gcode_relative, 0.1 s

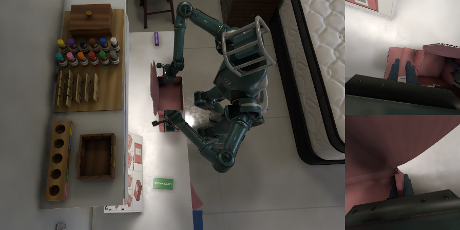R 464 -111 24, 48 -2 -88, -2 -100 1, 9. L 452 213 135, 21 -22 -95, -5 -98 22, 18. Base. Camera 459 689 1514, -3 -35 -93, -100 6 1

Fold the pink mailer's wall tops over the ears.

T1 G91 G1 X0.0 Y0.0 Z0.0 A0.0 B0.0 C0.0 S1.9
T2 G91 G1 X0.1 Y1.6 Z0.8 A-0.3 B0.5 C-0.1 S17.6
